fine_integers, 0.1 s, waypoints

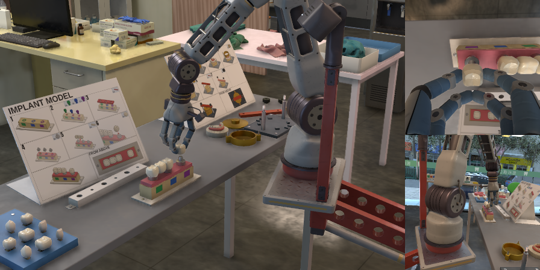R 672 195 114, 13 -5 -99, 33 94 0, 25, tips 18 -20 146, 18 21 146, -18 5 141, -18 -6 142. Base. Camera 82 1785 826, 28 -88 -37, -95 -30 0
67202,19508,11433,5048,29619,-360,2489,1794,-1979,14565,1842,2111,14586,-1842,478,14138,-1842,-612,14162,0,0,0

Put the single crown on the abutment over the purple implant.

67199,19480,11077,4894,29670,-393,1091,1799,14,13761,1842,-731,13357,-1842,-813,13423,-1842,660,13540,10,22,-4
